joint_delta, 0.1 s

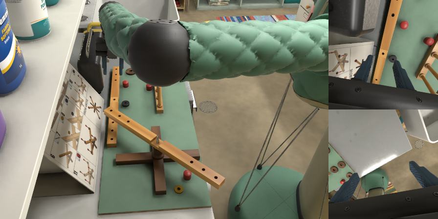R joints 110 59 -105 109 -80 88 -131, 733 -335 269, 0 0 -100, 0 -100 0, 110. L joints 104 39 -113 104 91 -73 -8, 794 156 141, 8 4 -100, -94 -32 -9, 45. Torso joints 700. Camera 400 1017 769, 17 -73 -66, -97 -24 1

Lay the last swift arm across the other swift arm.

R500500500501500500501500 L470488496485474521508500
